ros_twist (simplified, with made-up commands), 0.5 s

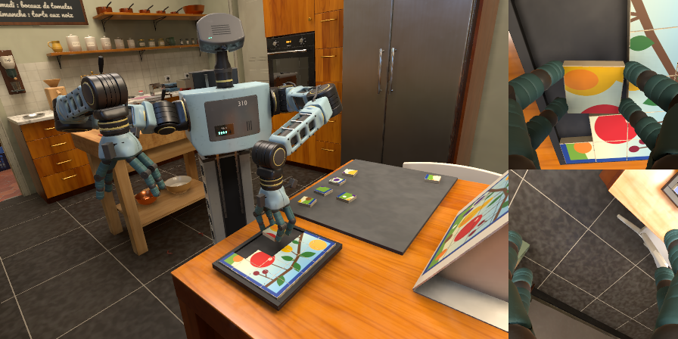R 452 -363 260, 0 0 -100, 43 90 0, 112, tips 19 -66 131, 19 66 131, -19 66 131, -19 -66 131. L 489 -27 67, -1 1 -100, 95 31 -1, 45, tips 19 31 131, 19 -30 131, -19 -30 131, -19 31 131. Base. Camera 1146 -302 526, -88 31 -36, 36 93 -9

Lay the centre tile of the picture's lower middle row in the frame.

right_twist: {linear: {x: 0.000, y: 0.001, z: 0.000}, angular: {x: 0.00, y: 0.00, z: 0.00}}
right_gripper: {position: 0.112}
right_thumb: {thumb_x: 0.000, thumb_y: 0.000, thumb_z: 0.000}
right_index: {index_x: 0.000, index_y: 0.000, index_z: 0.000}
right_middle: {middle_x: 0.000, middle_y: 0.000, middle_z: 0.000}
right_ring: {ring_x: 0.000, ring_y: 0.000, ring_z: 0.000}
left_twist: {linear: {x: 0.007, y: -0.026, z: -0.007}, angular: {x: 0.00, y: 0.01, z: 0.10}}
left_gripper: {position: 0.030}
left_thumb: {thumb_x: 0.000, thumb_y: 0.000, thumb_z: 0.000}
left_index: {index_x: 0.000, index_y: 0.000, index_z: 0.000}
left_middle: {middle_x: 0.000, middle_y: 0.000, middle_z: 0.000}
left_ring: {ring_x: 0.000, ring_y: 0.000, ring_z: 0.000}
cmd_vel: {linear: {x: 0.000, y: 0.000}, angular: {z: 0.000}}
